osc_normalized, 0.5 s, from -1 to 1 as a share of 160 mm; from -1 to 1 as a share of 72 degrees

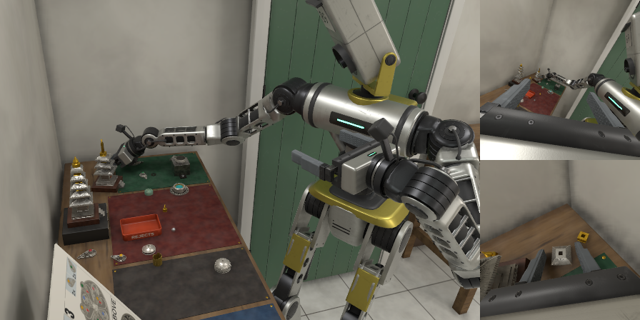R 333 -798 18, 53 -61 -59, -75 -66 0, 56. L 420 88 441, -25 -97 -7, -96 24 12, 110. Base. Camera 1032 393 750, -69 -56 -46, -65 76 6

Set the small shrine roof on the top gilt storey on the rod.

[0.001, -0.001, -0.027, 0.006, -0.004, 0.000, 0.50, 0.000, 0.000, 0.000, 0.000, 0.000, 0.000, -1.00, 0.000, 0.000, 0.000]
